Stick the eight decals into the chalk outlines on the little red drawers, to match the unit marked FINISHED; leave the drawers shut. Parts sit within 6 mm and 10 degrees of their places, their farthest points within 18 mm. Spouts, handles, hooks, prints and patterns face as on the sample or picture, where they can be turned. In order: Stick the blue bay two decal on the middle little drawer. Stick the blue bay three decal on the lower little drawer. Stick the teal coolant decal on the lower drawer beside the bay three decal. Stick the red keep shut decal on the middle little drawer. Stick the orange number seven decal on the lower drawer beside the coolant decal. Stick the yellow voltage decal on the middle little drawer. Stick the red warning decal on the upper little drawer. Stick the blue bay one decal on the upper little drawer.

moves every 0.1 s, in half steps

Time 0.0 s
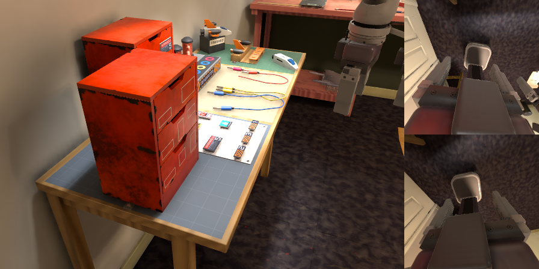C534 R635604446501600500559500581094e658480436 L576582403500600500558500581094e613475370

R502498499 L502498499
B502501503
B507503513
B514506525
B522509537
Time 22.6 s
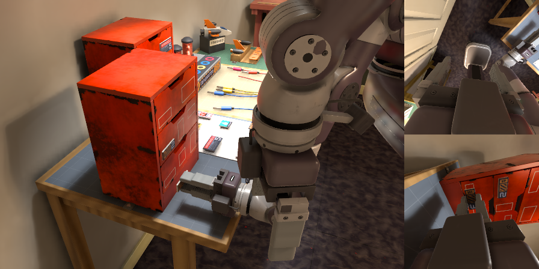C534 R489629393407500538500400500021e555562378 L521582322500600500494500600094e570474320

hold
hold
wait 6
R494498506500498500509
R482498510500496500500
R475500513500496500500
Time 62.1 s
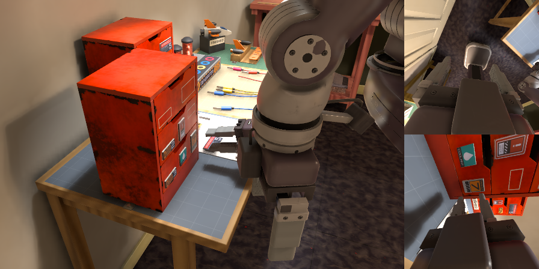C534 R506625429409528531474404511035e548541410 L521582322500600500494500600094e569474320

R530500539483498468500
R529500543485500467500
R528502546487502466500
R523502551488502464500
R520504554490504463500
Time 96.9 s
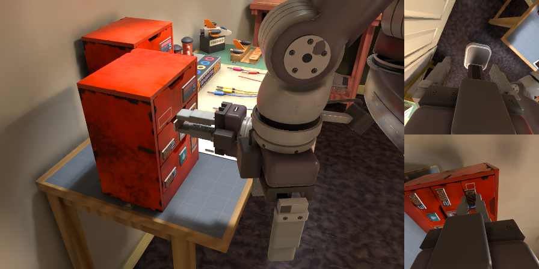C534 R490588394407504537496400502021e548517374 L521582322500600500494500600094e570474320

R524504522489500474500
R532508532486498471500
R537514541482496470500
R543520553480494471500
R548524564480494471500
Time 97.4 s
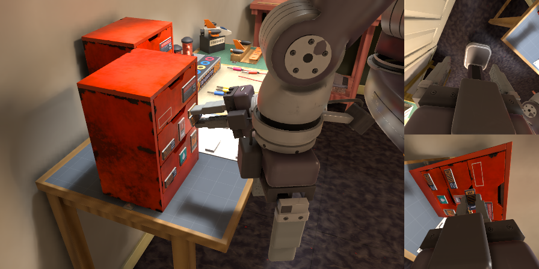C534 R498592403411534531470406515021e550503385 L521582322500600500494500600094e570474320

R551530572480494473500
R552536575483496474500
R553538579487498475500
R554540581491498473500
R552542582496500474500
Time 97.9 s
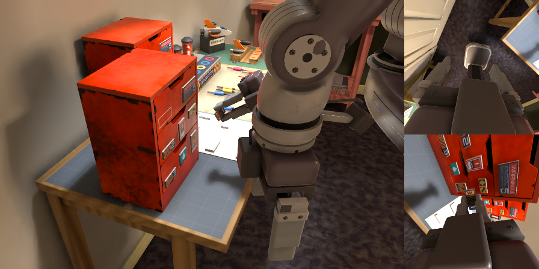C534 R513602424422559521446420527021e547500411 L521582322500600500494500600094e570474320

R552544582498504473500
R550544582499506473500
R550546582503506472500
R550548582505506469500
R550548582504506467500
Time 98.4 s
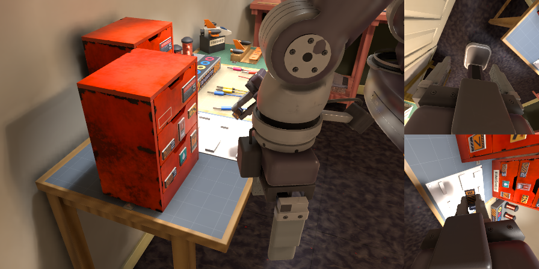C534 R526615446441577524428437529021e550502437 L521582322500600500494500600094e570474320

R548548581502508468500
R547550577501508466500
R543550572497506465500
R538548565491504465500
R531544555487502466500
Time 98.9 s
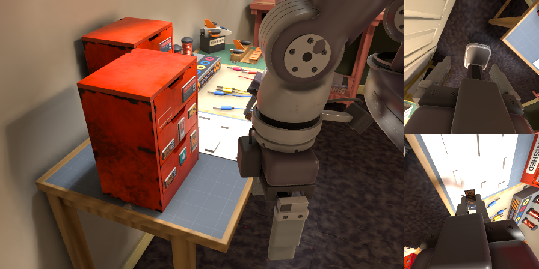C534 R538630467469592523413463534021e555507455 L521582322500600500494500600094e570474320

R525540542484502470500
R516534530480502471500
R511528520479500473500
R508526510480500479500
R506524504484500484500
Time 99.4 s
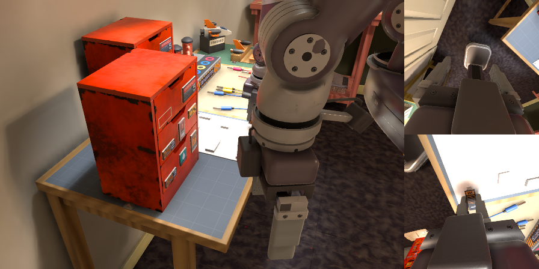C534 R543640475495600505408494538021e555513463 L521582322500600500494500600094e570474320

R503518501489500491500
R500512500
R501508497499500498500
R503506497500500500500
R501504497
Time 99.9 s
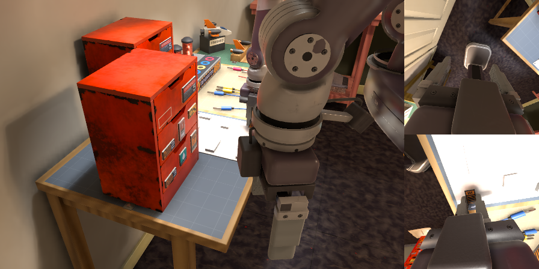C534 R543644476500600500407500538021e554518465 L521582322500600500494500600094e570474320

R501502497
R501500497
R502500499498500501513
hold
R502498499500500500500
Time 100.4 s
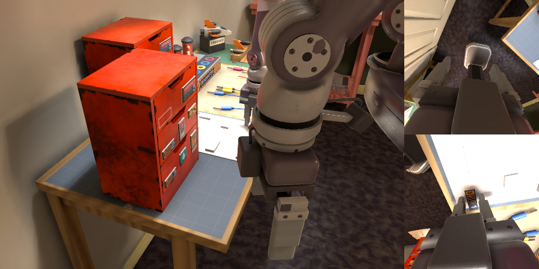C534 R543645476500600499408500538034e554519466 L521582322500600500494500600094e570474320

hold
R501496497
R501488497
R502480499
R502478499502500499500
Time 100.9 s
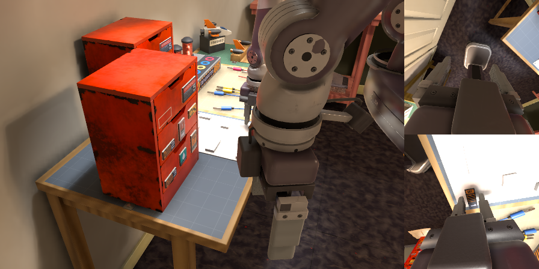C534 R543643476500600499408500538034e554517465 L521582322500600500494500600094e570474320

R504478499
R502484499
hold
hold
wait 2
R501498497
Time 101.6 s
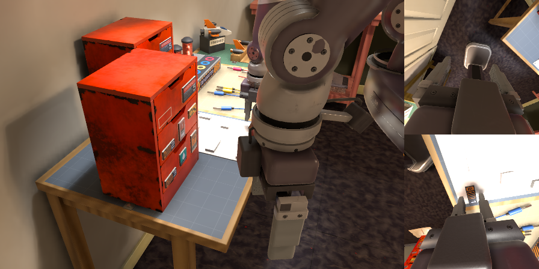C534 R543640476500600500408500538034e554514464 L521582322500600500494500600094e570474320

R503498495
hold
hold
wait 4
R502502499
R502508499
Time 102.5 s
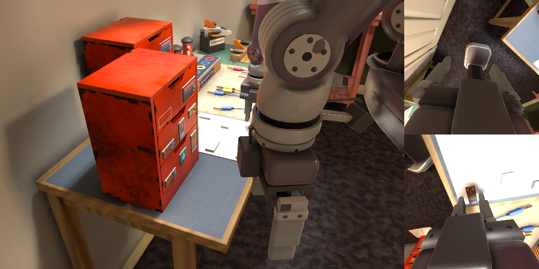C534 R543641476500600500408500538034e554514464 L521582322500600500494500600094e570474320

R502514499
R502516499
R500512500
R501506497
hold
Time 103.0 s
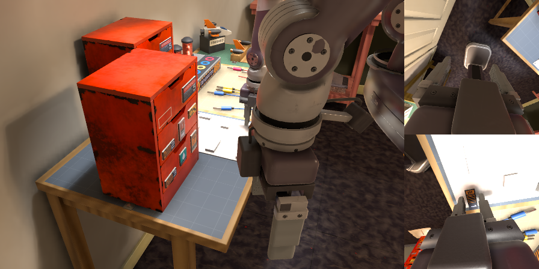C534 R543644476500600500408500538034e554518465 L521582322500600500494500600094e570474320

hold
R502498499500500500480
hold
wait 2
R501496497
R501490497501500502500
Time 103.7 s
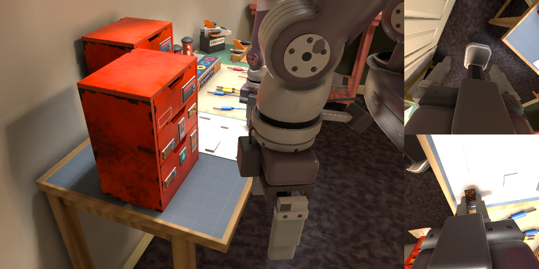C534 R543644476500600500408500538021e554518465 L521582322500600500494500600094e570474320

R501484497503500503490
R503476497508500506500
R501472496513500513500e500470494 Le500502500
R498470488519500519500e499470490 Le500504500
R492468482523500524500
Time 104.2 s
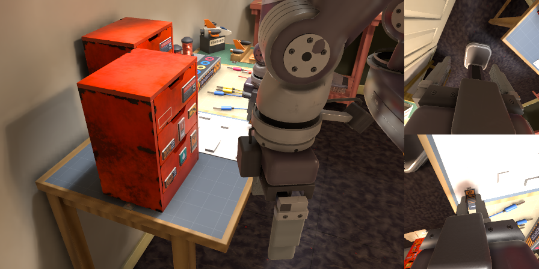C534 R542638475490599509408488537021e554511463 L521582322500600500494500600094e570474320

R486462471522500529500
R481458460521500531500
R474454447517500532500
R467448437513498534500
R462446428507496534500
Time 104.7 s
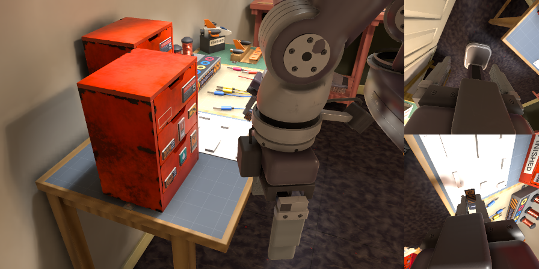C534 R536626463463589526416456532021e551505452 L521582322500600500493500600094e570474320

R457446421501494535500
R454446418499494534500
R454448416496494533500
R451450415496492533500
R451450415497494530500
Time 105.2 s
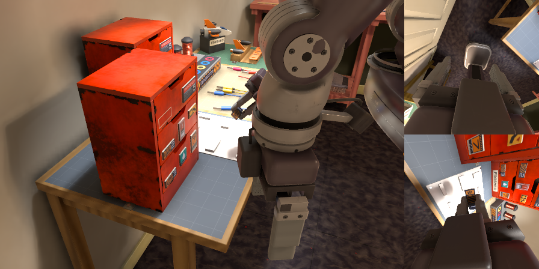C534 R523611441436573524433432529021e546501431 L521582322500600500494500600094e570474320

R451452415499494528500
R449452416501496527500
R449454416503498528500
R450454418507500527500
R450458419511502526500
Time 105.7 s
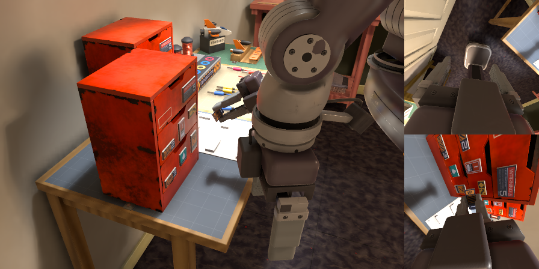C534 R509599418419554524452416526021e546499402 L521582322500600500494500600094e570474320

R449460422515504527500
R451464428520506527500
R455470435520506527500
R458476444520506529500
R464480455520506529500
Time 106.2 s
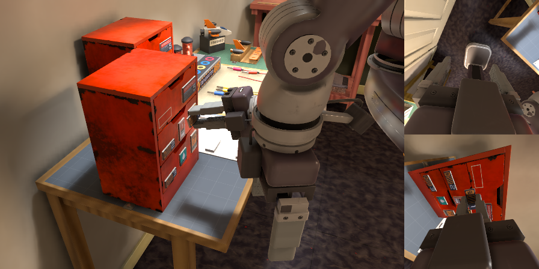C534 R495590399410526535476403511021e549506379 L521582322500600500494500600094e570474320

R470486468516504530500
R476492478512500530500
R486494488509498522500
R494496496507500515500
R500498500503500508500
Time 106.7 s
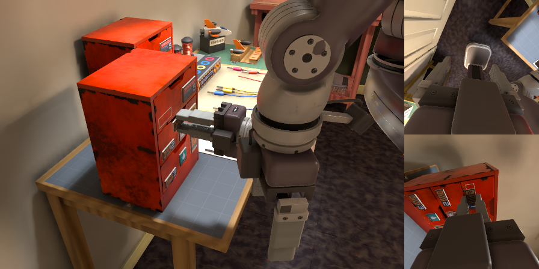C534 R489588393408501538499400500021e547519373 L521582322500600500494500600094e570474320

hold
hold
hold
hold
R499498504
hold
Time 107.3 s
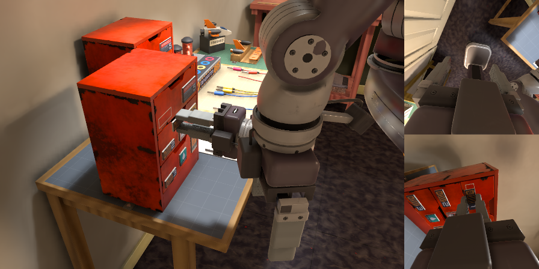C534 R489588393408500538500400500021e547519373 L521582322500600500494500600094e570474320

hold
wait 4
R493500504501498502509
R484500509
R475498513501496502500
R473498513501496502500
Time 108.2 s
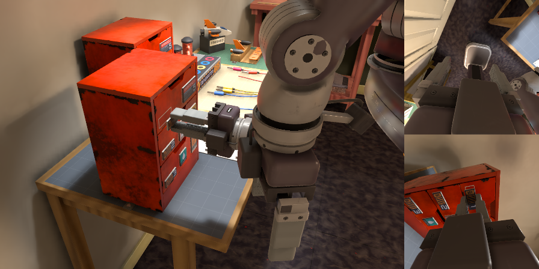C534 R485588395407499537501400500021e544520376 L521582322500600500494500600094e570474320

R478498511
R487498506500498500500
R493498504
R493498504
R491498505
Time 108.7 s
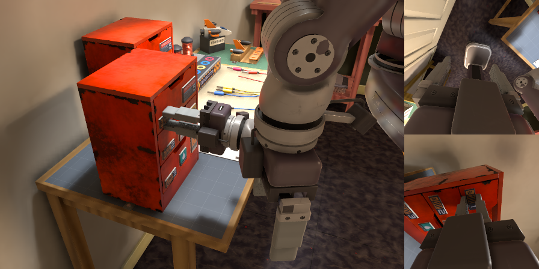C534 R482588396406499535501400499021e543521379 L522582322499600500493500600094e570474320

hold
R489498506
R489498506500500500510
R491498505500500500508
hold
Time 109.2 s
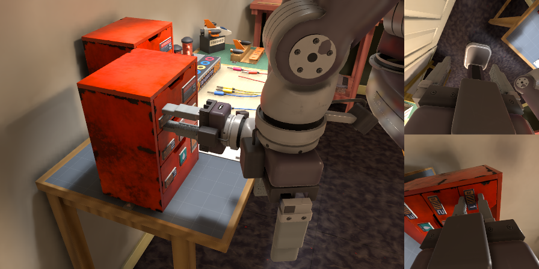C534 R482588396406499535501400499029e542520379 L522582321499600500494500600094e570474320

hold
hold
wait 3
R497502503
R504502501
R521502493
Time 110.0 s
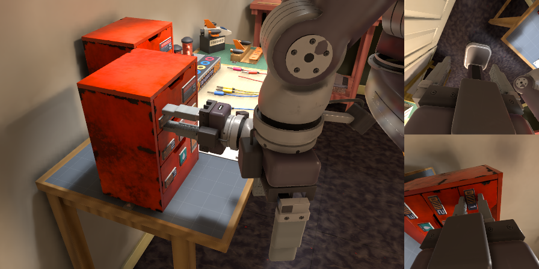C534 R482588396407499535501400499030e543520378 L521582322500600500494500600094e570474320

R540498487498500501540
R556492477499500503540
R565490474501500502540
R569490473500500500531
R563490475
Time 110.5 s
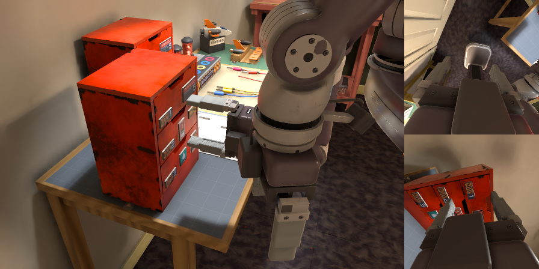C534 R496587390406499535501400500094e551519369 L522582322500600500494500600094e570474320

R549492482
R530494490
R516496497e506500485 Le500502500
hold
hold
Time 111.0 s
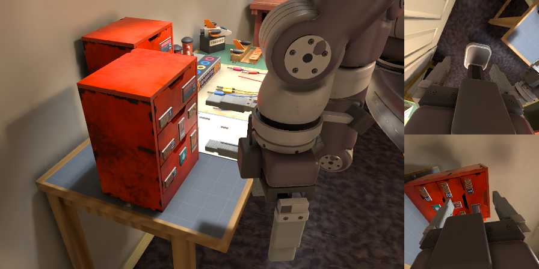C534 R503586387406499535501400500094e556518364 L521582322500600500494500600094e570475320

hold
hold
hold
hold
hold
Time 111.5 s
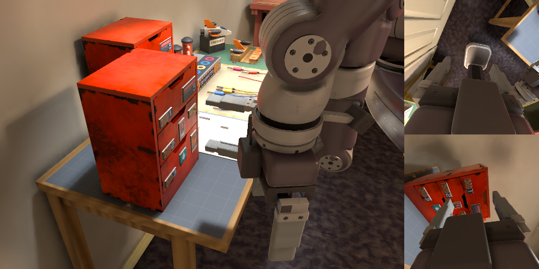C534 R503586387406499535501400500094e556518364 L521582322500600500494500600094e570475320

hold
hold
hold
hold
hold
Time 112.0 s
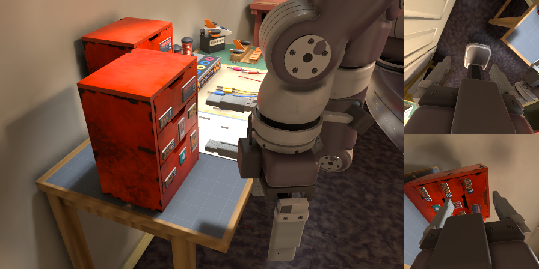C534 R503586387406499535501400500094e556518364 L521582322500600500494500600094e570475320

done
